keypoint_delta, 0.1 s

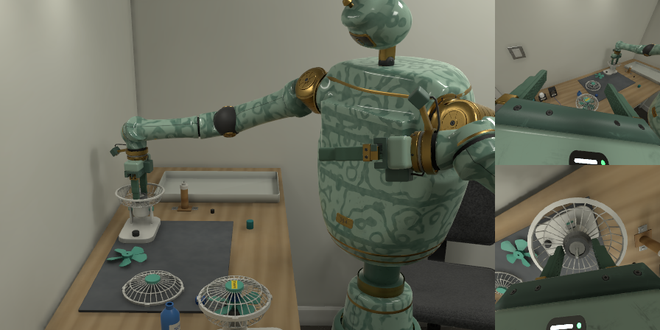R -343 652 1678, 1 100 -1, 20 0 98, 53. L 154 272 882, -86 17 49, 51 24 82, 110. Camera 1579, 0 31 95, 100 0 0

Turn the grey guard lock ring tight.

R500500499500499501501499501 L500500500500500500500500499
